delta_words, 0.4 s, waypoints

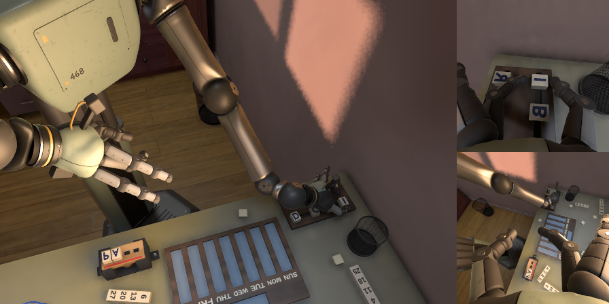R -169 463 357, 58 66 47, 63 0 -78, 36, tips 0 -38 145, 23 103 128, 0 16 147, -23 103 128. L 365 929 516, 79 54 28, 32 2 -95, 38, tips 0 39 145, 23 -103 128, 0 -17 146, -23 -103 128. Base. Camera 974, 0 80 60, 100 0 0

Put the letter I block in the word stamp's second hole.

R right 0 close 1t500500501i500500500m500500500r500500500 L down 7 tipaway 0 close 1t500499500i500500500m500500500r500500500 B500500500
